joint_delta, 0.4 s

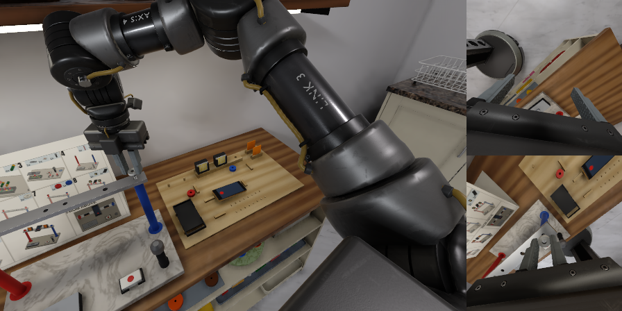R joints 125 5 -123 82 -66 38 21, 574 -98 275, 0 0 -100, -59 -80 0, 22. L joints 144 64 -131 136 -82 22 92, 354 411 235, 0 0 -100, 89 46 0, 110. Torso joints 672. Base. Head -38 38. Camera 118 -53 620, 61 -49 -62, -62 -78 0

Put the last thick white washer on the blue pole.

R498502500502501497503494 L500499500500500500501500 B500500500
